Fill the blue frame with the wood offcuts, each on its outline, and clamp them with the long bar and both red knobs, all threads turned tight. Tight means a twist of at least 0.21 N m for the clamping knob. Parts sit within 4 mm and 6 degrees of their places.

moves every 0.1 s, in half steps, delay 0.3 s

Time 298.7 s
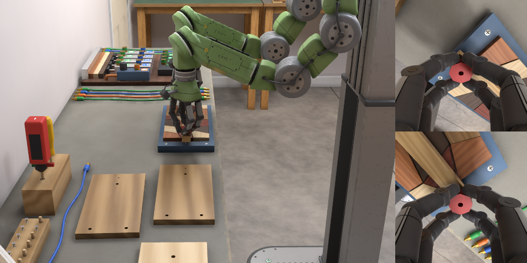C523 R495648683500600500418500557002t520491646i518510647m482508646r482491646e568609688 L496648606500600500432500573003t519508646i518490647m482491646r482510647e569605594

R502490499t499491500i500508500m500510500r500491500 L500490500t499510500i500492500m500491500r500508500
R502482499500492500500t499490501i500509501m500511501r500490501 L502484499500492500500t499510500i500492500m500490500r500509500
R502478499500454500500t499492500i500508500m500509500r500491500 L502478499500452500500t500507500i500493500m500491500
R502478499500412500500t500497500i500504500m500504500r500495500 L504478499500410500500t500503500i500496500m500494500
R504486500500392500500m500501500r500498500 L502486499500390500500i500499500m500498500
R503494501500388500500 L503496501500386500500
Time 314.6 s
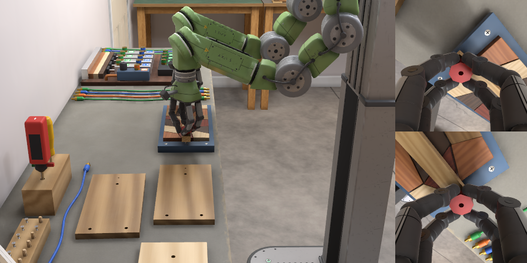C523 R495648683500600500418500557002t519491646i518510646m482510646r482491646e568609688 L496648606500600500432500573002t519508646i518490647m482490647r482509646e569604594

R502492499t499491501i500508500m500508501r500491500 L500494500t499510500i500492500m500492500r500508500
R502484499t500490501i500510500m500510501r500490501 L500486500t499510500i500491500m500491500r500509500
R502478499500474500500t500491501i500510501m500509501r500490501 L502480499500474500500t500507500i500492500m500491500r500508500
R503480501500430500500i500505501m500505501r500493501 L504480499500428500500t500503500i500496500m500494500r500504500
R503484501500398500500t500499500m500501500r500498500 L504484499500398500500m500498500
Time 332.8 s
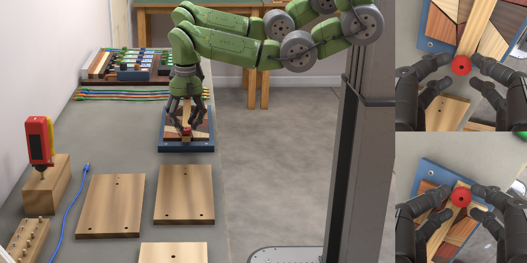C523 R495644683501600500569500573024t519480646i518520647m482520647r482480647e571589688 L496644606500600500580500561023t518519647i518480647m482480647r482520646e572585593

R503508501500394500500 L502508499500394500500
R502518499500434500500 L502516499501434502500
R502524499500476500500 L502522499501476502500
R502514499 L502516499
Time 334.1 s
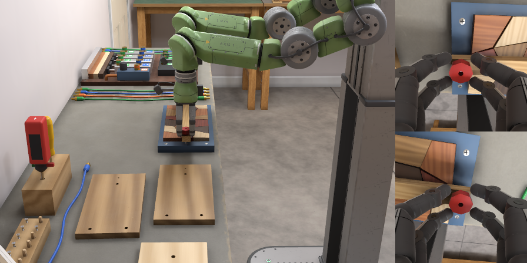C523 R495648683500600500483500599024t519480646i518520647m482520647r482481647e572588688 L496648606500600500498500600023t518519647i518480647m482480647r482520646e572584593

Rt500504500i500495500m500495500r500505500 Lt500496500m500505500r500496500
Rt500504501m500496500 Lt500497500r500496501
Rt500501500i500497499m500496499r500503499 Lt500499499i500502499m500502499r500498500
Rt500506498i500490496m500489496r500510496 Lt500494498i500509497m500508497r500493498
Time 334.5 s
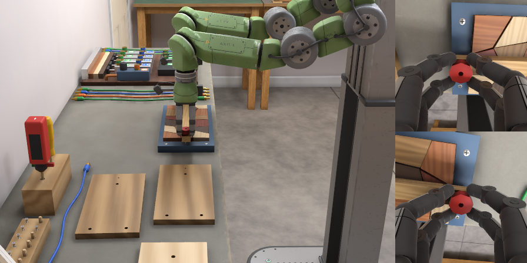C523 R495648683500600500483500599012t519486646i518514647m482513647r482486647e572588688 L496648606500600500498500600009t518512647i518487647m482486647r482515646e572584593

Rt500510495i500483493m500483493r500517493 Lt500490496i500514494m500514494r500488494
Rt500511495i500482492m500483492r500518492 Lt500488495i500517492m500517493r500485493
R502498499500528500500r500515493e498486501 L502498499500526500500t500491496i500514493m500514494r500488494e498512501
R502498499500574500500t499507497i500486494m500487494r500513494 L502496499500572500500t499494497i500511495m500511495r500491496
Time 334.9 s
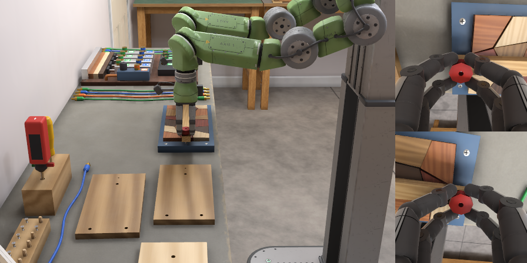C523 R495649683500600500483500599005t519489646i518510646m482509646r482490646e572588688 L496649606500600500498500600004t519510646i518490647m482489646r482512646e572584593

R502498499500606500500i500488495m500489495r500512495 L501496502500606500500t499496499i500509497m500508497r500493498
R500496500500618500500t499505498r500511495 L501498502500616500500t499497499i500507497m500506497r500495498
R500498500501618502500i500489495m500490495 L503496501500616500500i500506498m500506498r500496499
R500498500501618502500i500490496m500491496r500510496 L503498501500616500500t499498499i500505498m500504498r500497499
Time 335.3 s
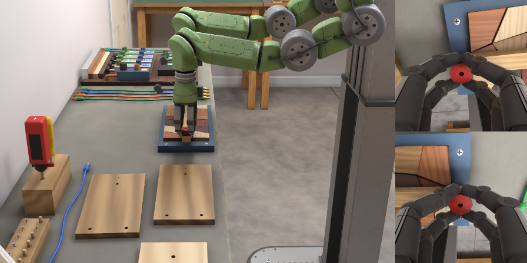C523 R495649683500600500519500598000t519492645i518508646m482507646r482492645e572588688 L496649606500600500533500595000t519507645i518492646m482492646r482509645e572587593

R500498500500618500500t499504498 L503498501500616500500t499499500i500504499m500503499r500498500
R500498500500620500500i500491496m500492496r500509496e494508500 L503498501500618500500t499500500i500503499m500502499r500499500e496520501
R500498500500620500500 L502498499500618500500t499500500i500502499
R501498502500618500500t499504499r500508497 L502498499500616500500t499500500r500499500
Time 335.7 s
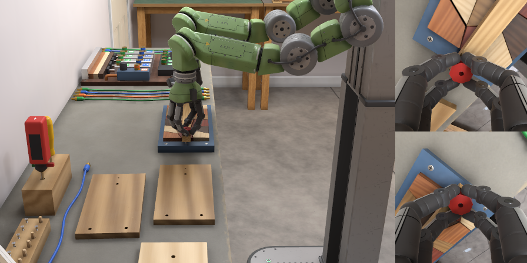C523 R495649683500600500588500548001t519492645i518508646m482507646r482492646e572592688 L496649606500600500593500536000t519507646i518491646m482491646r482510646e572590593

R501498502500618500500 L502498499498616501500i500501499m500502500
R501498502500618500500r500509496 L502498499498616501500t499501500m500501500r500500499
R501498502500618500500r500508496 L502498499500616500500r500500499
R501498502500620500500t499503499i500493497m500493497r500507497 L502498499499618498500
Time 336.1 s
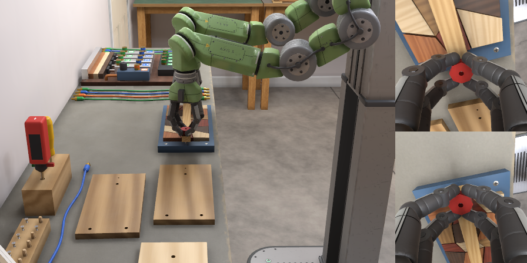C523 R495649683500600500593500462001t519491645i518509646m482508646r482492646e571595688 L496649606500600500588500452002t519508646i518491647m482491646r482511646e572594593

R501498502500620500500t499502499i500494498m500494498r500505498 L502498499498618501500
R503498501500620500500i500495498m500495498r500504498 L502498499498616501500t499500500r500499500
R503498501500618500500t499501499m500496498 L502498499500616500500i500503499m500503499r500498500
R503498501500618500500r500503499 L502498499500616500500t499499500i500504499
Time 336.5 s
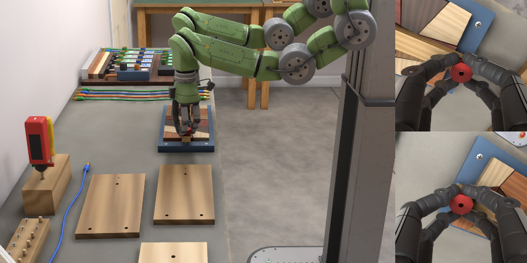C523 R495649683500600499518499402002t519491646i518509646m482508646r482492646e571599688 L496649606500600500508500400002t519508646i518490647m482491647r482511646e571596593

R503498501500618500500i500495498m500496498 L502498499500616500500
R502498499500618500500t500504499i500492497m500493497r500506498 L502498499500618500500t499501500i500503499m500502499
R503498501500592500500t500505498i500490496m500490496r500508496 L502498499500592500500t499500500i500505499m500501499r500499500
R503498501500546500500i500492497m500492497r500507497 L502498499498546501500i500504499
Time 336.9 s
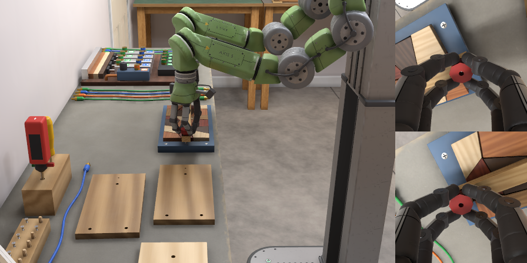C523 R495649683500600500444500417002t519491645i518509646m482509646r482492646e570602688 L496649606500600500438500422002t519507646i518490647m482491647r482511646e571599593

Rt499503499i500494498m500494498r500505498e498498501 Lm500499500e496512501
R502498499500502500500 Lt498502501
Ri500493497m500492497 Lr500499500
Ri500494498 Lm500498501
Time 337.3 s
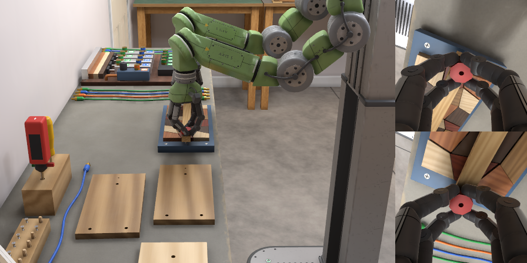C523 R495649683500600500410500457001t519491646i518508646m482509646r482493646e570603688 L496649606500600500407500464001t520506645i518489647m482494645r482512647e570601593

R503498501500522500500t500502499i500496498m500494498r500504498 L501498497500520500500
R503498501500558500500i500497499m500496499r500503499 L501498497500556500500
R502498499500584500500t500501500r500502500 L502498499500582500500i500504499
R502498499500594500500i500497499 L502498499500590500500
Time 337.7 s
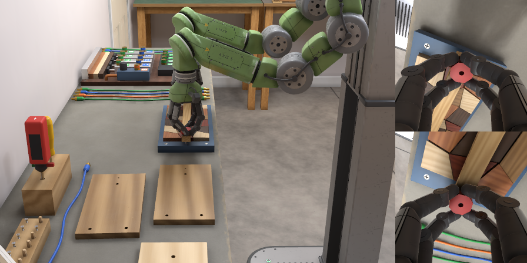C523 R495649683500600500409500458002t519490646i518508646m482509646r482493646e570604688 L496649606500600500406500465001t520506645i518489647m482494646r482512647e570602593

R502498499500596500500i500498499m500497499r500501499 L499498498500570500500
R502498499500596500500 L499498498500536500500
R502498499500574500500i500500499r500499500e498500501 Lr500499499
R502498499500538500500t499501499i500501500
